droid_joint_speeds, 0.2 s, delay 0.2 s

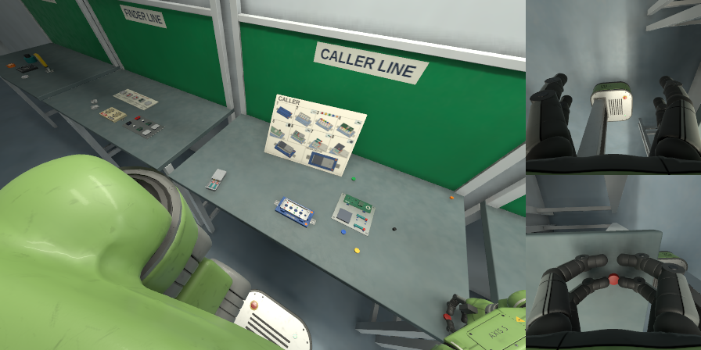R joints 37 -17 67 50 136 121 -78, 409 -457 7, 0 -5 -100, -100 1 0, 11, tips 18 -14 131, 18 13 131, -18 14 131, -18 -14 131. L joints 93 -22 82 50 56 -143 137, 61 596 96, 0 0 -100, 99 -11 0, 126, tips 18 74 147, 18 -74 147, -18 -74 147, -18 74 147. Torso joints 697. Base. Camera 96 40 738, 53 33 -78, 52 -85 0

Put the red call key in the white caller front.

[0.00, -0.01, 0.00, 0.00, 0.00, 0.00, 0.00, 1.00, 0.000, 0.011, 0.000, 0.000, -0.014, 0.000, 0.000, 0.000, 0.000, 0.000, 0.000, 0.000, 0.00, 0.00, 0.00, 0.00, 0.00, 0.00, 0.00, 0.00, 0.000, 0.000, 0.000, 0.000, 0.000, 0.000, 0.000, 0.000, 0.000, 0.000, 0.000, 0.000, 0.000, 0.000, 0.000, 0.00]
